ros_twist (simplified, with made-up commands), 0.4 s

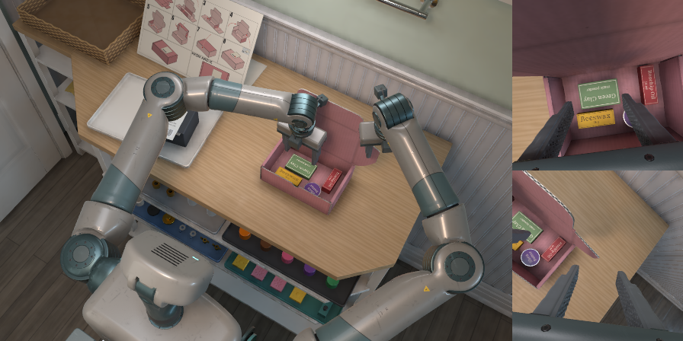R 713 -183 1099, 30 0 -95, 53 -83 17, 60. L 679 26 958, 19 0 -98, 1 -100 0, 78. Base. Camera -110 -291 2224, 45 27 -85, 54 -84 2

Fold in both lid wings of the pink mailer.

right_twist: {linear: {x: 0.048, y: 0.060, z: 0.001}, angular: {x: -0.08, y: -0.17, z: 0.19}}
right_gripper: {position: 0.060}
left_twist: {linear: {x: 0.017, y: 0.156, z: 0.194}, angular: {x: 0.19, y: -0.27, z: -0.70}}
left_gripper: {position: 0.060}
cmd_vel: {linear: {x: 0.000, y: 0.000}, angular: {z: 0.000}}
